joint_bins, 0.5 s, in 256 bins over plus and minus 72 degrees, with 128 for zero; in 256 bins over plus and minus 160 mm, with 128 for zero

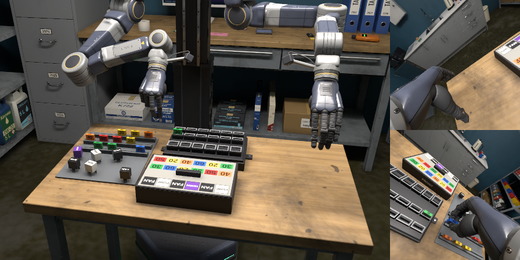R joints 22 55 -91 123 19 -107 84, 373 -24 1006, 2 -1 -100, 100 1 2, 3, tips 15 37 124, 24 55 126, 7 56 125, -10 42 56, -22 42 51. L joints 76 90 -91 79 88 -52 5, 548 455 1071, 0 -1 -100, -100 -1 0, 96, tips 15 12 123, 21 -106 124, 4 -106 125, -13 -107 122, -28 -104 102. Torso joints 663. Base. Camera 1526 317 1566, -87 -16 -46, -19 98 0

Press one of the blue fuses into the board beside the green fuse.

89 129 139 98 125 129 139 0 128 128 128 128 128 128 128 128 128 128 128 128 128 128 128 128 128 128 128 128 128 129 255 128 128 128 128 128 128 128 128 128 128 128 128 128 128 128 128 128 128 128
